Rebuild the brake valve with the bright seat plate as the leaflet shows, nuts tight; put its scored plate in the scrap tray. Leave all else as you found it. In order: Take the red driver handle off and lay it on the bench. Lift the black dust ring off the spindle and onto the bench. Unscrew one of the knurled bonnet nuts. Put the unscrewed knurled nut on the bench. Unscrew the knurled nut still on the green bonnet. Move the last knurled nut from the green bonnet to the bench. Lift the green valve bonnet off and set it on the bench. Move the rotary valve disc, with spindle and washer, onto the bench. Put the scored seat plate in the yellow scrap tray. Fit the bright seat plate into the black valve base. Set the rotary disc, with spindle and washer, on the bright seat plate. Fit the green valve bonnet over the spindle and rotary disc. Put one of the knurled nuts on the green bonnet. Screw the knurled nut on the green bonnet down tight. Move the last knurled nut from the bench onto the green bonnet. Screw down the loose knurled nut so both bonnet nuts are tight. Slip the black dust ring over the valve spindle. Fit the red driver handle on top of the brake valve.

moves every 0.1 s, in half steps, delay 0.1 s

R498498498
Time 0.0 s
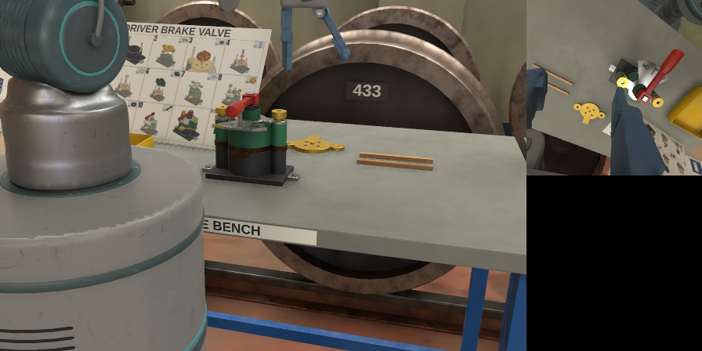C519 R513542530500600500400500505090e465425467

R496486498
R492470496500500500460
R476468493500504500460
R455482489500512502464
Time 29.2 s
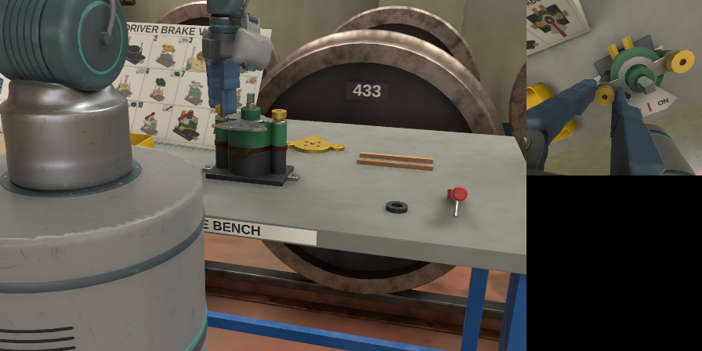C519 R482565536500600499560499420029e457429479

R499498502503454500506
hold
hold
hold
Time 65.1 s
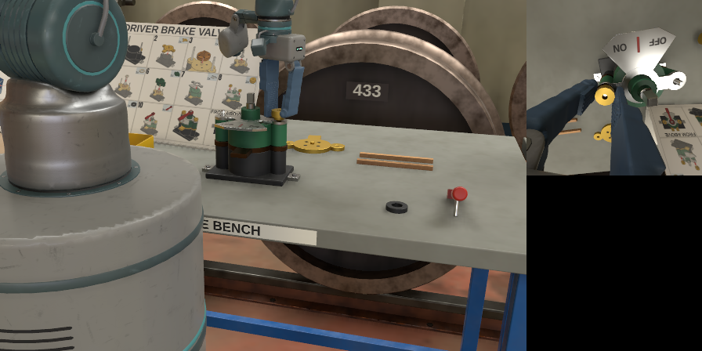C519 R504565532499600500419499559028e469432477

R499496487499374498500
R502496487499374498500
R505496488500374498500
R508498489500374498500
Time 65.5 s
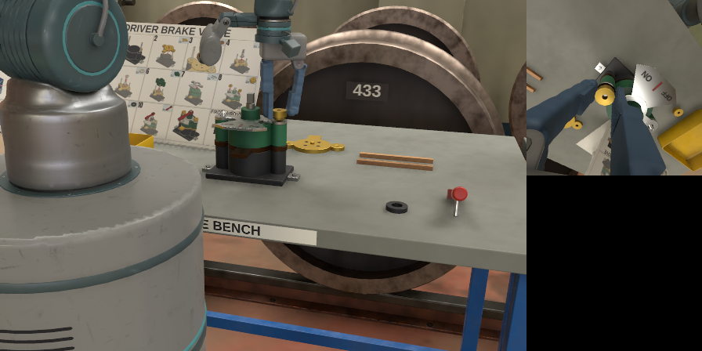C519 R504565529499600500403499475028e468431476

R510498491501374498500
R512498493499374497500
R513498496500374497500
R513498499501376497500
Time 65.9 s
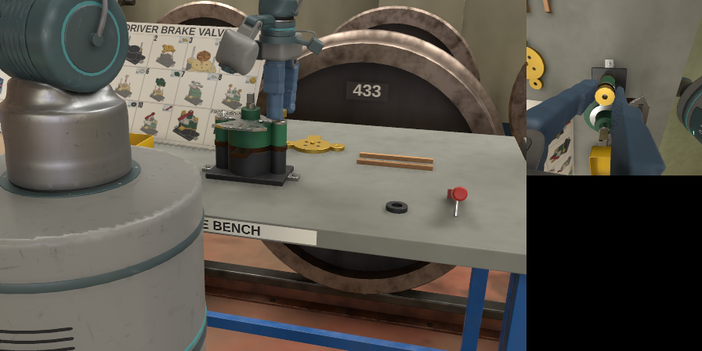C519 R506565527499600499458499409028e469430475

R513498502501376497500
R512498503502378498500
R510498505502396498500
R507498504503422499510
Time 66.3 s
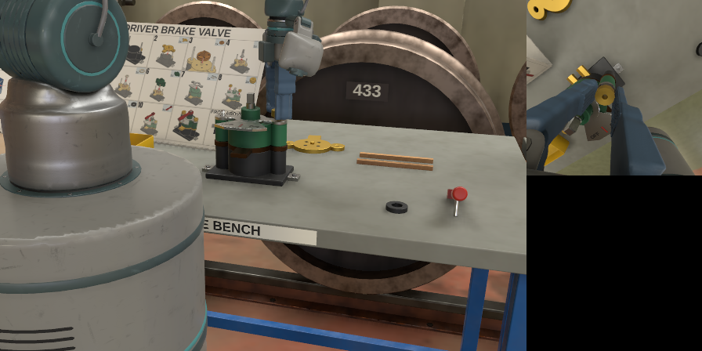C519 R509565527499600499540499409028e470431475

R503498504503456499506
hold
R497496500501498498500
R497496497501504498500
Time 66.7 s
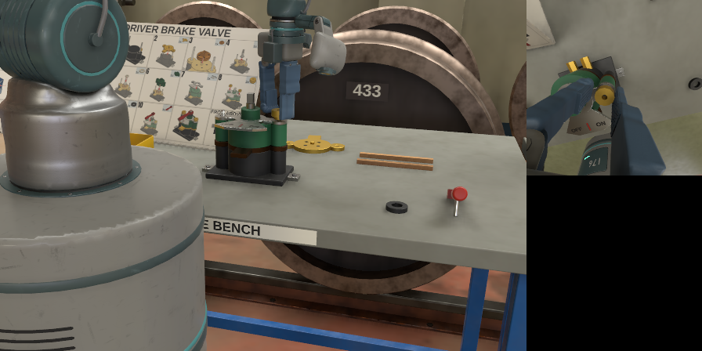C519 R510565528500600499564500423034e471431476

R495496493501528498500
R493494489501556498500
R488494489500588500500
R484496491502610501500
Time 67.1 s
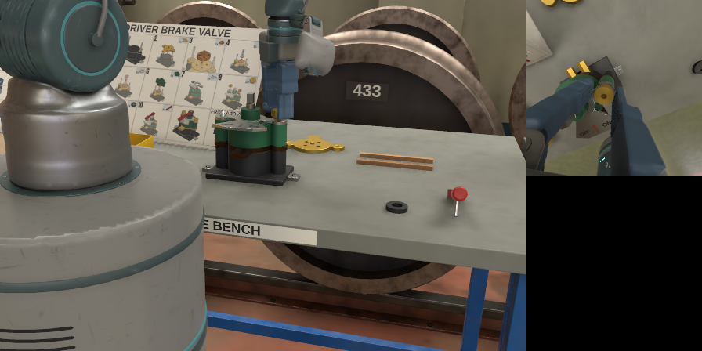C519 R509565527501600500542499409034e470431475

R480498495502622501500
R480498499500626500500
R480496506500626502500
R482498510501624502500
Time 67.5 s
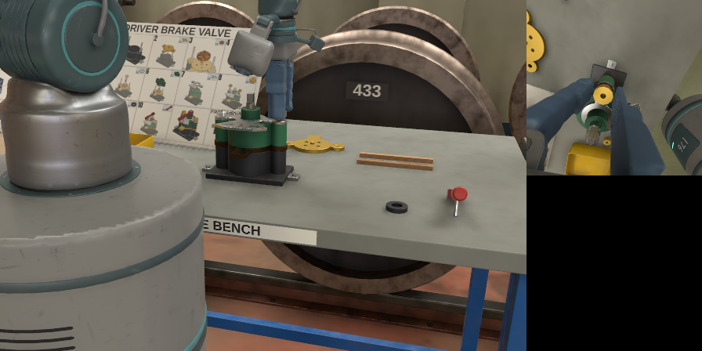C519 R506565526501600500470500405034e469430474

R484498512501624502500
R487498515500624500500
R491496516500624500500
R495496517502624501500
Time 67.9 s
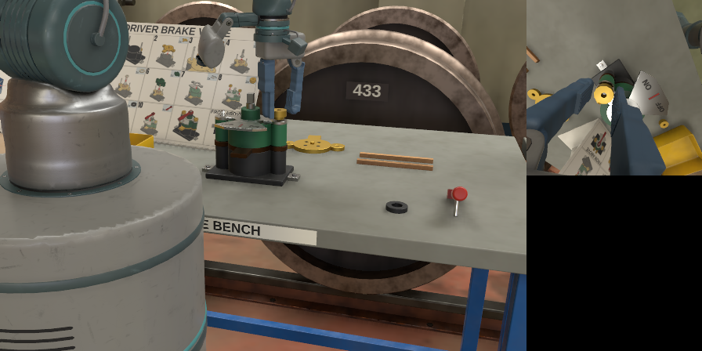C519 R503565529500600499404500473034e468430475

R499498516502624500500
R505498516502624500500
R508498514500624500500
R510498510501626502500
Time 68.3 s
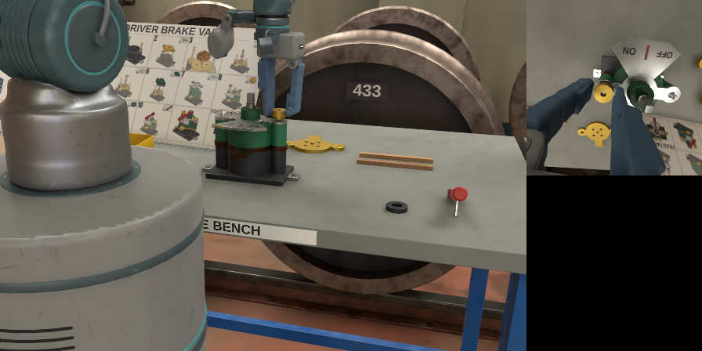C519 R504565533500600500417500556034e468431478

R515496508503626500500
R516496505501624498500
R517496501501624498500
R515498497500624500500
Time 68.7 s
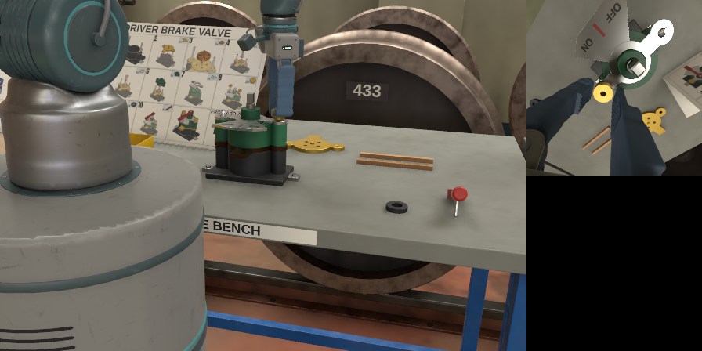C519 R507564535499600500480500598034e470433479

R516498492500624500500
R514498488500624500500
R513498485501624497500
R509496482500624497500
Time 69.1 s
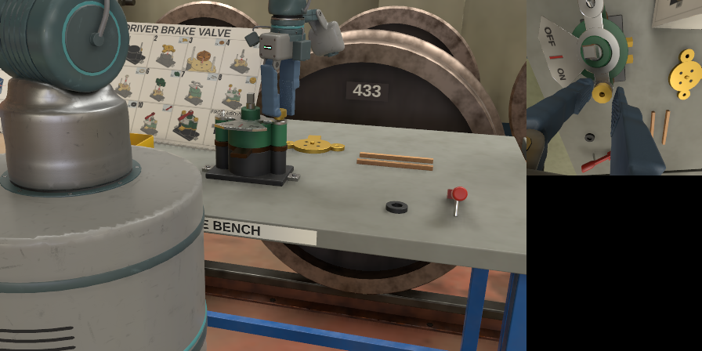C519 R511565533499600500571501571034e472433478

R504496483500624500500
R500498482500620500500
R494500484500602500500
R490500488500578500482
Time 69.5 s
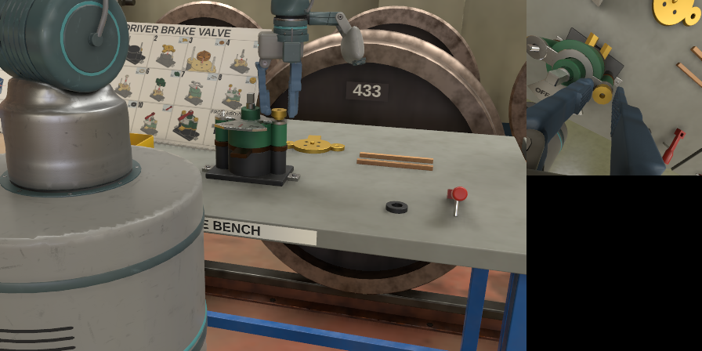C519 R512565530500600500600500493034e472432477

R491498493500544500500
R497498497
hold
hold
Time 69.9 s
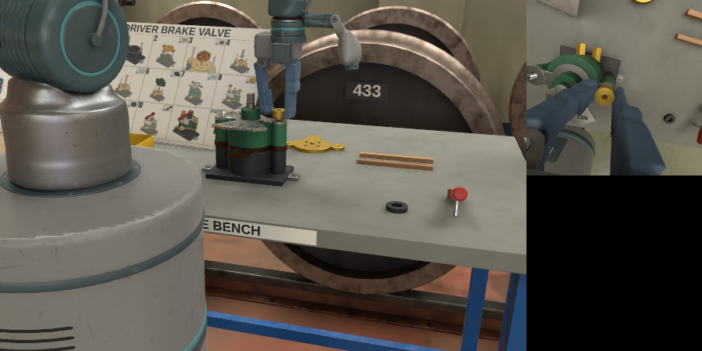C519 R511565529500600500594500467028e471432476

hold
R500498500500474500500
R499498504500444500500
R498498509500410500500
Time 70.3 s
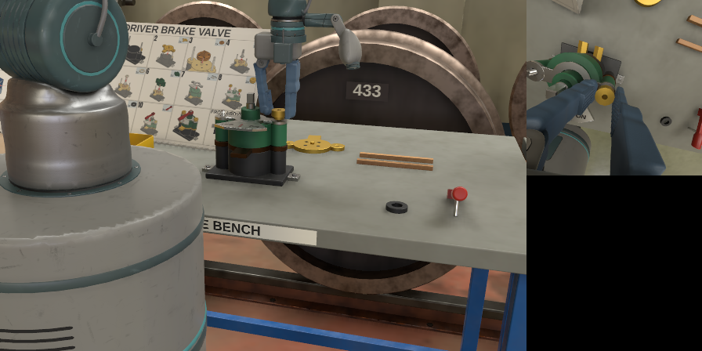C519 R511565530500600500597500477028e471432476

R498498511500388500500
R494498512500376500500
R492498510500374500500
R490498508500374500500
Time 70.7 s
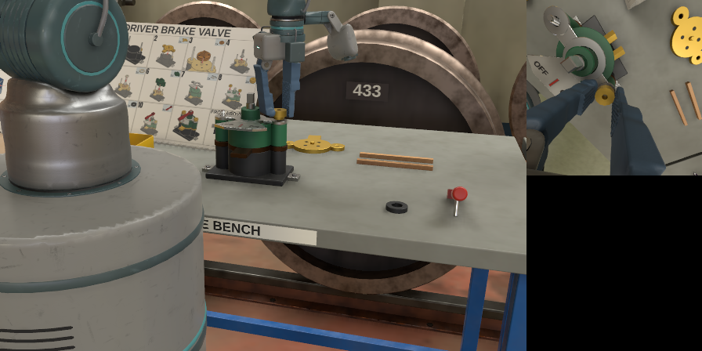C519 R510565532500600500585500552028e471433477

R488498506500374500500
R487498503500374500500
R487498500500374500500
R487498497500374500500
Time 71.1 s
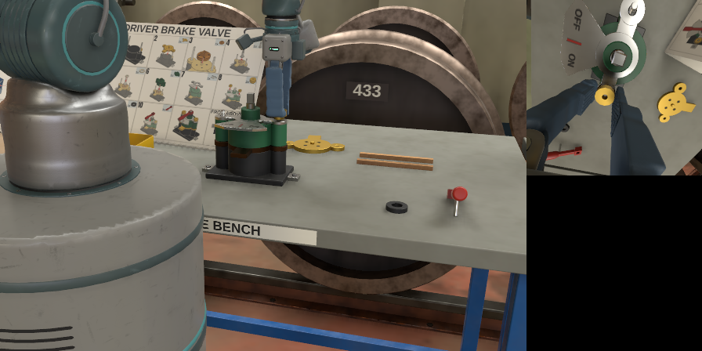C519 R507565534500600500515500599028e470433478

R488498495500374500500
R489498492500374500500
R491498490500374500500
R494498488498374499500
